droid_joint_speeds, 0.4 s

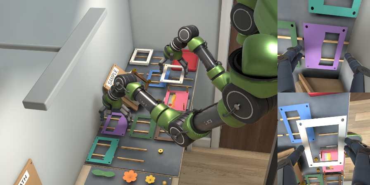R joints 38 -2 128 24 -91 149, 407 -425 97, 1 -1 -100, -100 -1 -1, 104, tips 0 -61 146, 12 61 147, -12 61 147. L joints -36 33 67 -24 -67 -140, 622 -118 32, 0 0 -100, 100 2 0, 113, tips 0 66 146, 12 -64 147, -12 -64 147. Torso joints 593. Base. Camera 158 946 1128, 24 -74 -63, -97 -24 -8

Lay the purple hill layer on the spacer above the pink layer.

[-0.17, -0.26, 0.28, -0.08, 0.03, 0.13, 0.29, 0.000, 0.000, 0.000, 0.000, 0.000, 0.000, 0.000, 0.000, 0.000, 0.00, 0.00, -0.01, 0.00, 0.00, 0.00, 0.11, 0.000, 0.000, 0.000, 0.000, 0.000, 0.000, 0.000, 0.000, 0.000, 0.000, 0.000, 0.000, 0.000]
